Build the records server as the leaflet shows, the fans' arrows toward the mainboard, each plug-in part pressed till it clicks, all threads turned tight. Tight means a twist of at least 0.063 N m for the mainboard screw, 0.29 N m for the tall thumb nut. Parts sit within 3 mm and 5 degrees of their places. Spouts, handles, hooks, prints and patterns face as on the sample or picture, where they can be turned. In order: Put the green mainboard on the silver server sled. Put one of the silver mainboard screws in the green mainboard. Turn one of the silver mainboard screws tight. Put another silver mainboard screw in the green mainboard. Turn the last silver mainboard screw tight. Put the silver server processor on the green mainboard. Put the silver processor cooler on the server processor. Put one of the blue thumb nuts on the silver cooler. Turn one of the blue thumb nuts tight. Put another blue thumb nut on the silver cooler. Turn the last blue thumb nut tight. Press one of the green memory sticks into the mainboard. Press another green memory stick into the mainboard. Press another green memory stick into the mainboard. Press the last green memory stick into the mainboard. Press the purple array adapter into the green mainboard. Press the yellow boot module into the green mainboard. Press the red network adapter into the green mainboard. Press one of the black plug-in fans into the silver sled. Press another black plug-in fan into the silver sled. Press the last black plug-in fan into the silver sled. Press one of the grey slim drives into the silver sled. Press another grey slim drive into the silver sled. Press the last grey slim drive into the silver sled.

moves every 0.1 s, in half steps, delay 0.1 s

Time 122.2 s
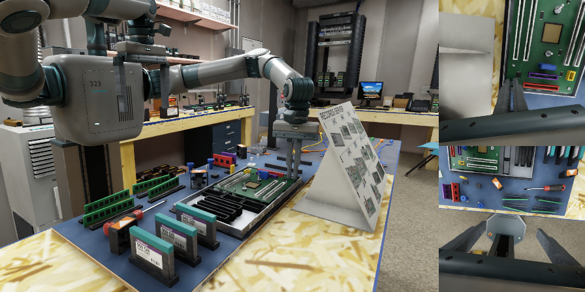C515 R446525435500600500437500422128e415472357 L556579440500600500408500538007e536487520

L499498501500626500500
L499498501500636500500e503518500
L497498500500638500500
L497498500500638500500
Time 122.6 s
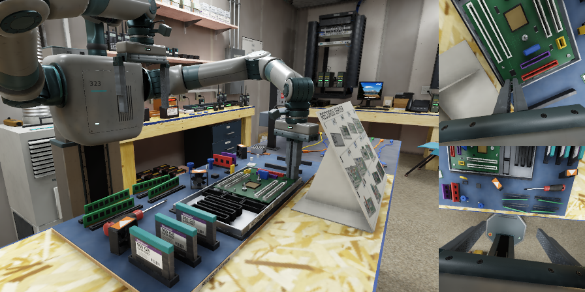C515 R446525434500600500437500422128e415472357 L556579440500600500450500587007e537489521

L497498500500638500500e503518497
L497498500500640500500
L497498500500640500500e501512496
L497498500500640500500
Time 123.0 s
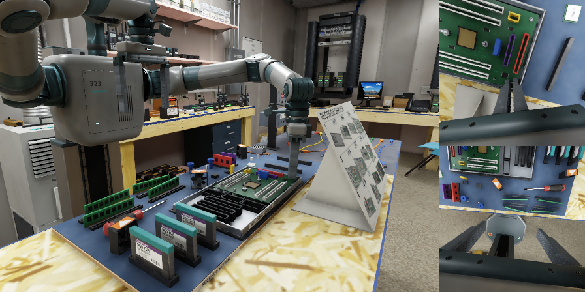C515 R446525435500600500437500422128e415472357 L556579440500600500539500592007e537492521

L499498501500638500500
L499498501500638500500e501514499
L499498501500640500500
L497498500499640499500
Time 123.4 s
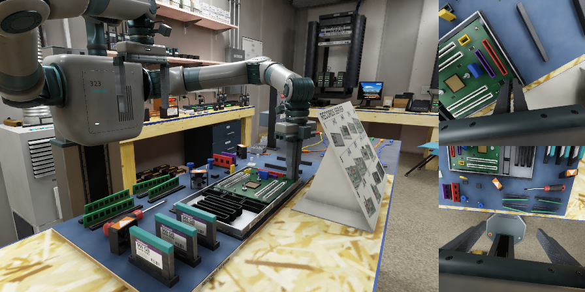C515 R446525435500600500437500422128e415472357 L556579440500600500590500543007e538494522

L497498500499640499500e501512496
L497498500500638500500
L497498500500640500500
L497498500500640500500e500508497
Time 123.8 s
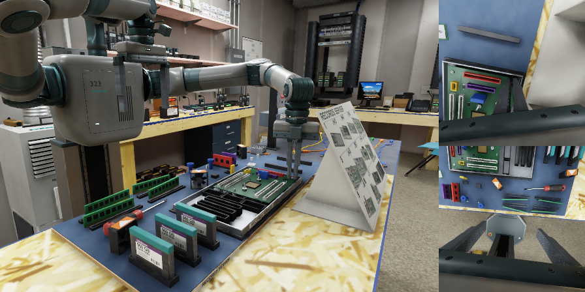C515 R446525435500600500437500422128e415472357 L556579440500600500593500463007e538496522

L497498500499640499500
L497498500499632499500
L497498500499594499500
hold
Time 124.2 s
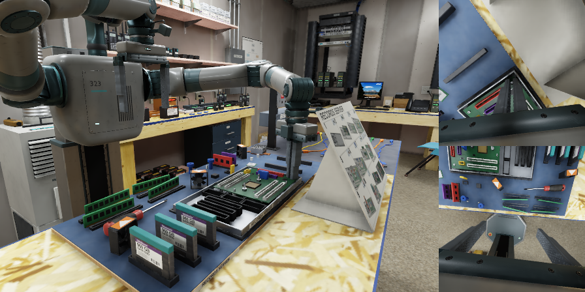C515 R446525435500600500437500422128e415472357 L556579440500600500537500407007e538497523

hold
L497498500500504500500
hold
hold
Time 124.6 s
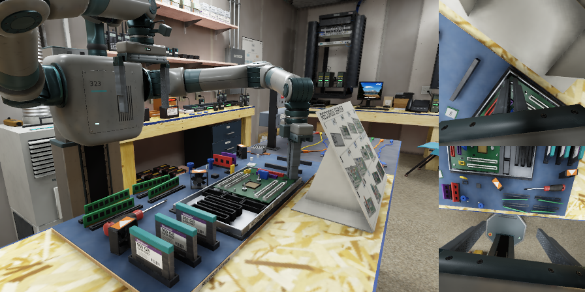C515 R446525435500600500437500422128e415472357 L556579440500600500516500401007e538498523

hold
L497496500500500500510
L497494500500492500505
L499494501500452500500e499492493
L499492501500408500500
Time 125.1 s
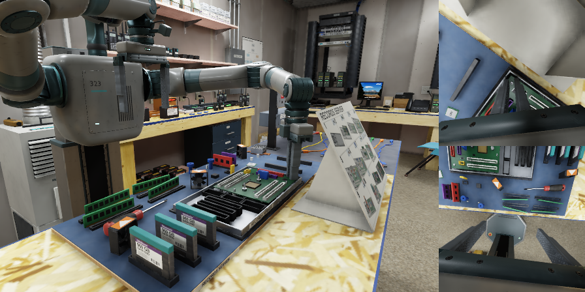C515 R446525435500600500437500422128e415472357 L555579440500600500517500401012e538498523

L497494500500376500500
L497496500500362500500e499494490
L497498500500358500500
L497498500500358500500e497486489
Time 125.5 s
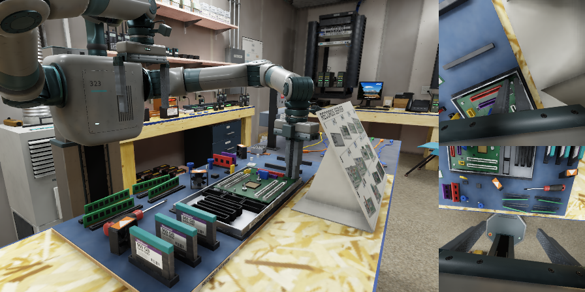C515 R446525435500600500437500422128e415472357 L556578440500600499571500429012e538497523

L497498500500358500500
L497496500500358500500
L499496501500358500500e499494490
L497496500500358500500
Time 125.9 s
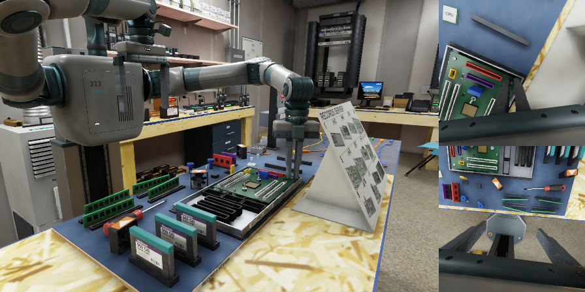C515 R446525435500600500437500422128e415472358 L556578440500600500599500516012e538494522

L497498500500356500500e497490489
L497498500500356500500
L499498501500358500500e496484490
L497496500499358501500
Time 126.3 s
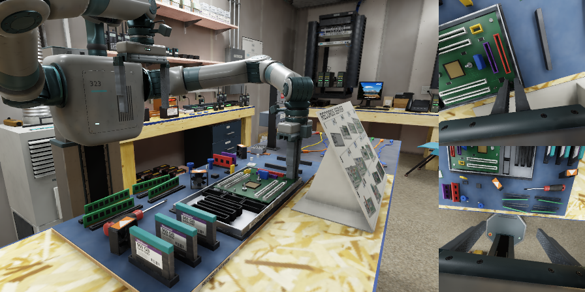C515 R446525435500600500437500422128e415472357 L556578440500600500562500579012e537493522

L497496500499358501500
L497498500500358500500e497492489
L497498500500358500500
L497498500500358500500e496484487
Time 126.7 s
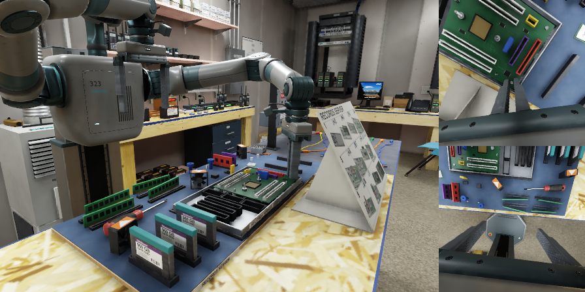C515 R446525435500600500437500422128e415472358 L556578440500600500483500599012e537490521

L497496500500358500500
L499498501500364500500
L499500501500404500500e497494491
L499502501500448500500
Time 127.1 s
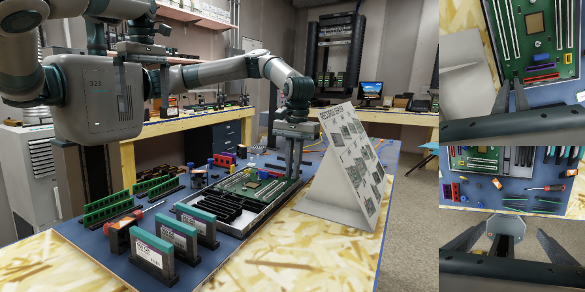C515 R446525435500600500437500422128e415472357 L556578440500600500416500554012e536487520

hold
L497500500
hold
hold
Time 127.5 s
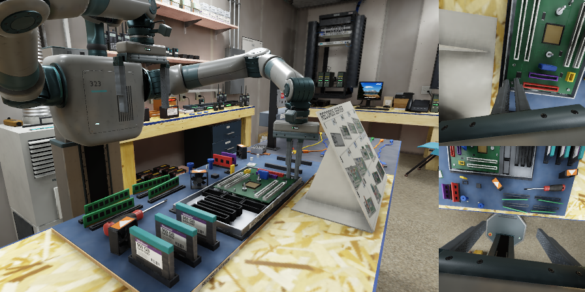C515 R446525435500600500437500422128e415472357 L556579440500600500406500533012e536487520

L497500500499512499488
L497500500499530499500
L497500500499570499500e501508499
L497500500501608499500
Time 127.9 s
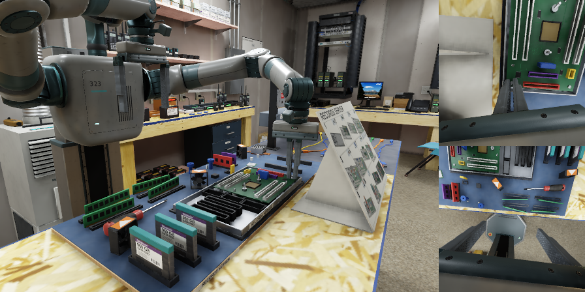C515 R446525435500600500437500422128e415472357 L556579440500600500410500543007e536487520

L497500500501634499500
L497500500500644500500e504522499
L497500500500646500500
L497500500500644500500
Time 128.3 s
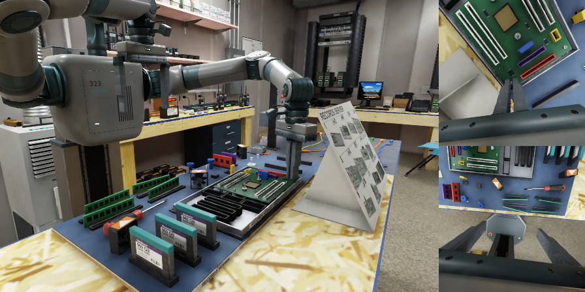C515 R446525435500600500437500422128e415472357 L556579440500600500464500593007e537489521

L497500500501642499500e503520497
L497500500501642499500
L497500500501642499500e501514496
L497500500500642500500
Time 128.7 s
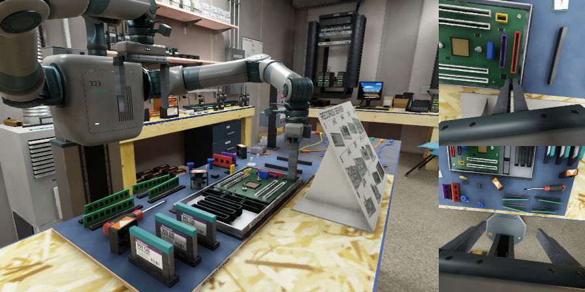C515 R446525435500600500437500422128e415472357 L556579440500600500546500589007e537492521

L497500500500640500500
L497500500500640500500e501512496
L497500500501642499500
L497500500501642499500
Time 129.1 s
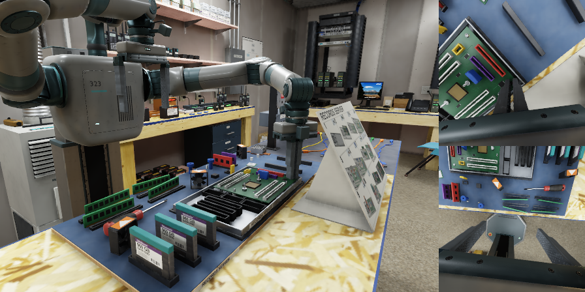C515 R446525435500600500437500422128e415472357 L556579440500600499599500517007e538494522

L497500500501618499500
L499498501500572500500
L499498501500532500500
hold
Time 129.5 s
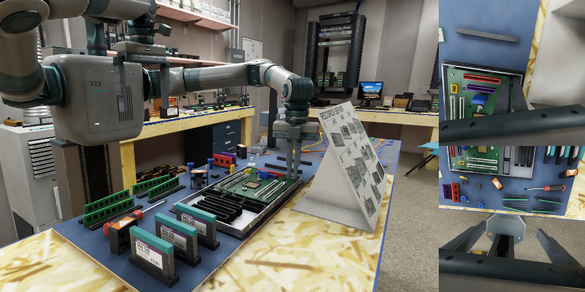C515 R446525434500600500437500422128e415472357 L555579440500600500594500466007e538496522

hold
hold
L499498501500542500500e500502492
L499498501500578500500
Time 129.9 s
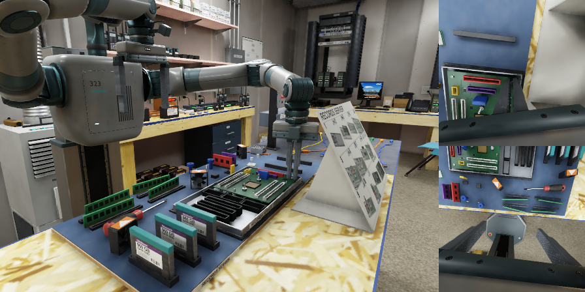C515 R446525434500600500437500422128e415472357 L555579440500600500593500464007e538496522

L499498501500576500500
hold
hold
hold
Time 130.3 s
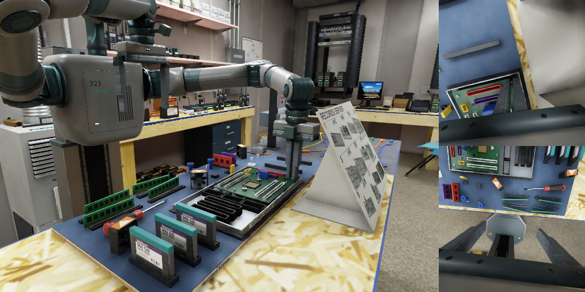C515 R446525435500600500437500422128e415472357 L556579440500600500574500433007e538497522

hold
L497498500501502499510
L497498500501502499505
hold
L499498499499500499500
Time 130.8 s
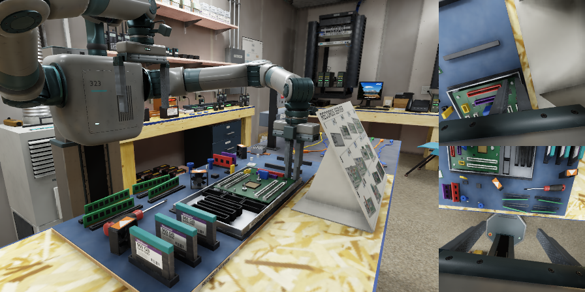C515 R446525435500600500437500422128e415472357 L555579440500600500573500432015e538497522

hold
hold
L496494501
L497482500
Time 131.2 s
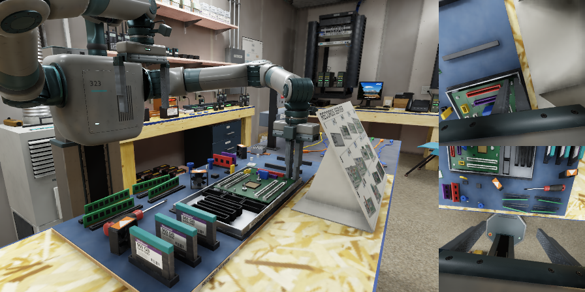C515 R446525435500600500437500422128e415472357 L556579440500600500573500432012e538497523

L496466504
L487444518500498500500e497468514
L474430539500494500500
L454440570500490500500
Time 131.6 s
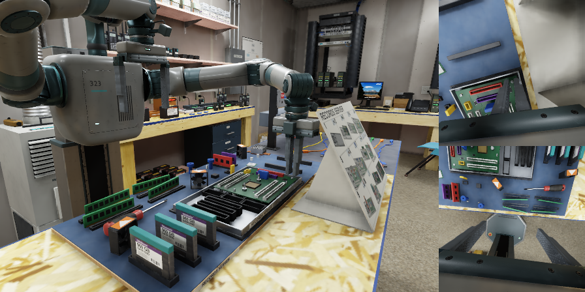C515 R446525434500600500437500422128e415472357 L555575441500600500574500432012e538495524

L438464597501486501500
L428486615501482501500e495490612
L425496621501480501500
L424500622501480501500
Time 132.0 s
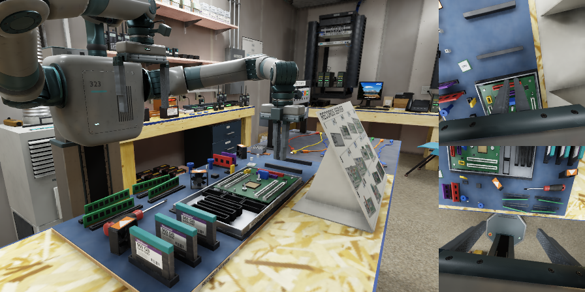C515 R446525435500600500437500422128e415472357 L546567455501600500578499438012e537490539

L425502621501480501500
L430516614501480501500
L437532598501480501500e481524589
L455542569501482501500e487524558
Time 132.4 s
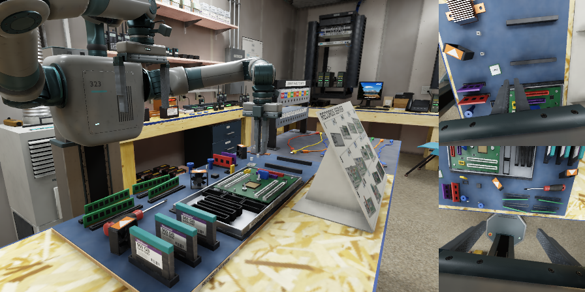C515 R446525435500600500437500422128e415472357 L533568477501600499586499449012e533492564

L474542537501486501500e494518528
L489528514501490501500
hold
hold
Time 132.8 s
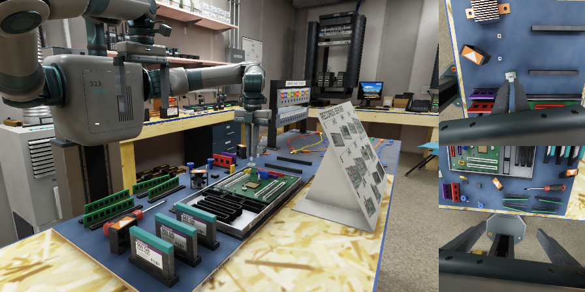C515 R446525435500600500437500422128e415472357 L529575484501600500590500456012e532495568

L497498500
hold
hold
L499506501500500500527
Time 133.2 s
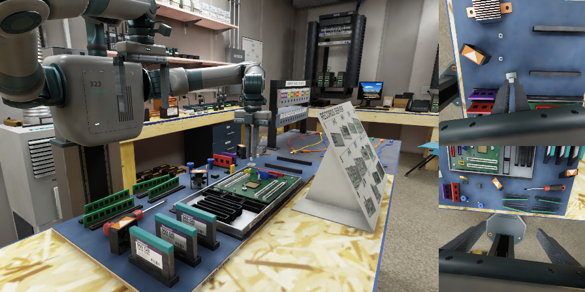C515 R446525435500600500437500422128e415472357 L529575484500600500590500456012e532495568

L500514503
L501524507500498500500
L501528507
L500530506
